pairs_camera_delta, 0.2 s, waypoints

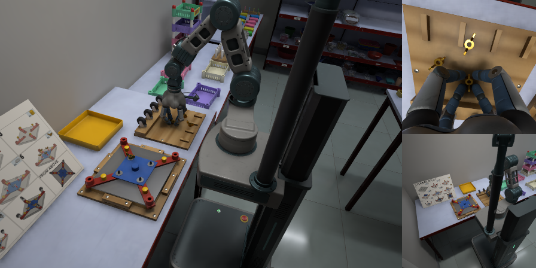R -127 -64 1221, -9 77 63, -79 34 -52, 27, tips 0 -23 157, 23 0 157, 0 23 157, -23 0 157. Base. Camera 754, 9 -77 -63

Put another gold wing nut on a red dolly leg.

position x=+0 y=+1 z=+1 grip=-9 thumb thumb_x=+0 thumb_y=+4 thumb_z=+0 index index_x=-5 index_y=+0 index_z=+0 middle middle_x=+0 middle_y=-5 middle_z=+0 ring ring_x=+5 ring_y=+0 ring_z=+0 | base forward=+0 left=+0 turn_left=+0.0
